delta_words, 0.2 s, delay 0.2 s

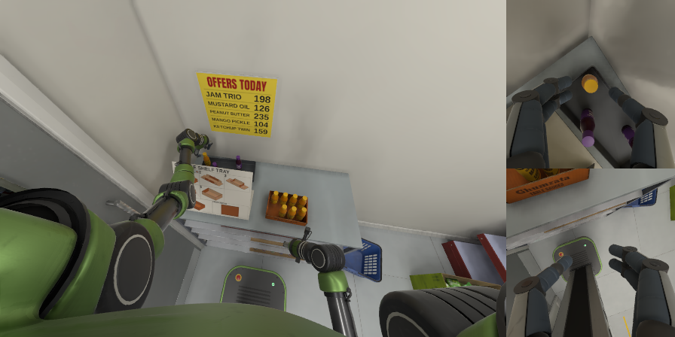R 193 786 130, 17 98 12, 91 -11 -40, 53, tips 0 -36 145, 12 34 147, -12 34 147. L -311 795 698, -18 95 26, 76 -3 65, 53, tips 0 36 145, 12 -35 147, -12 -35 147. Base. Camera 948, 0 82 58, 100 0 0

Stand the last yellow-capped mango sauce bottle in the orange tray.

R right 0 open 1t500500500i500500500m500500500 L right 1 down 23 away 2 close 12t500493500i500507500m500507500 B500500500
